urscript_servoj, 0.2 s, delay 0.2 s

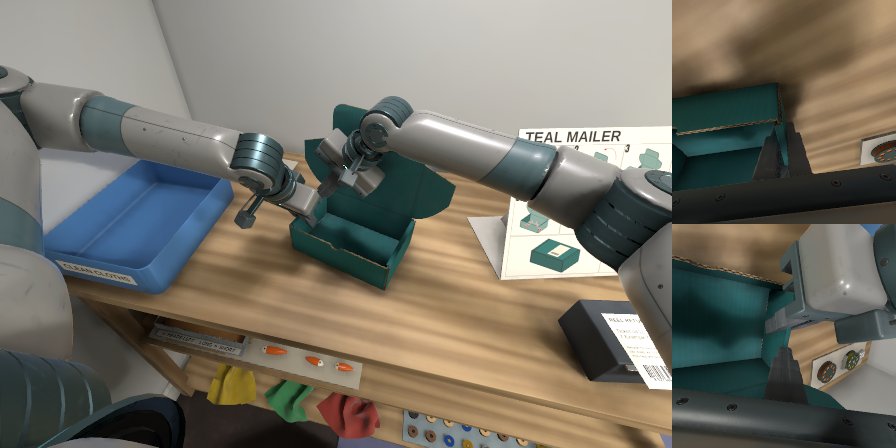R joints 86 -3 -86 80 84 -59 88, 604 293 89, 11 55 -83, 7 83 55, 0. L joints 104 61 -116 131 58 -65 73, 572 306 40, 47 -5 -88, 11 99 1, 9. Torso joints 579. Base. Head 24 44. Camera 128 46 529, 66 28 -70, 40 -92 1
servoj([1.5046, -0.0445, -1.5028, 1.3901, 1.4603, -1.0282, 1.5367]) # right
rq_move(255) # right
servoj([1.8195, 1.0589, -2.0278, 2.2855, 1.0097, -1.1350, 1.2688]) # left
rq_move(237) # left
set_torso([0.579])
set_base([0.000, 0.000, 0.0000])
set_head([0.4111, 0.7707])

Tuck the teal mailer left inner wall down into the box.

servoj([1.4842, -0.0543, -1.5333, 1.3686, 1.4539, -1.0051, 1.5250]) # right
servoj([1.8078, 1.0571, -2.0319, 2.2775, 0.9994, -1.1247, 1.2696]) # left
rq_move(226) # left
set_base([0.000, 0.000, -0.0002])
set_head([0.4141, 0.7695])
